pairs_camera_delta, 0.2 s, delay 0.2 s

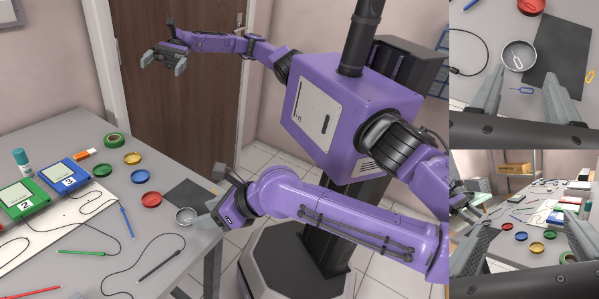R -189 -247 861, -19 63 -75, -97 -24 5, 94. L -43 145 645, -68 34 65, 47 -48 74, 49. Camera 534, 5 -80 -59

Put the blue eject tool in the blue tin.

R: position x=+0 y=+0 z=+0 | L: position x=-3 y=+9 z=-3 rotation rx=+0.0 ry=-0.4 rz=-0.3 grip=-25
